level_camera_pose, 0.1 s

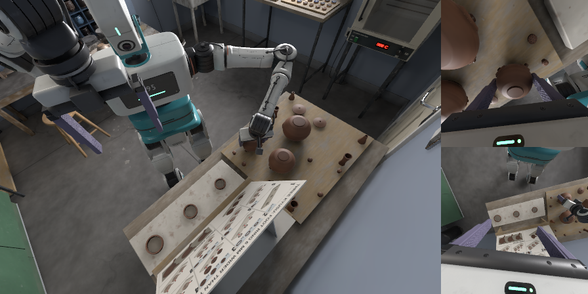R -237 340 260, 0 100 0, 93 0 37, 128. L 80 779 523, -4 94 34, -99 0 -14, 95. Base. Camera 836, -7 84 54, 100 9 0
R441585315500600500593500537128 L520695381496594534401500486095 B500500500

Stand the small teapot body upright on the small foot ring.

R441588314505600505592493538128 L520693381495594534401500486085
